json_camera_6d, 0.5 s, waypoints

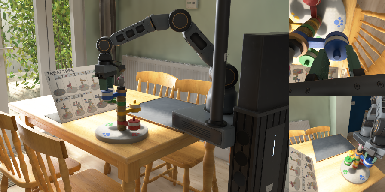R -171 -44 1481, 1 97 25, -49 22 -84, 36. Base. Camera 592, 0 -97 -25
{"arm": {"position": [-0.171, -0.044, 1.481], "rotation": [0.872, 0.117, -0.475, -0.489, 0.221, -0.844], "gripper": 0.036}, "base": [0.000, 0.000, 0.000]}

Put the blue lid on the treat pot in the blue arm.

{"arm": {"position": [-0.104, -0.105, 1.464], "rotation": [0.872, 0.118, -0.475, -0.489, 0.220, -0.844], "gripper": 0.076}, "base": [0.000, 0.000, 0.000]}
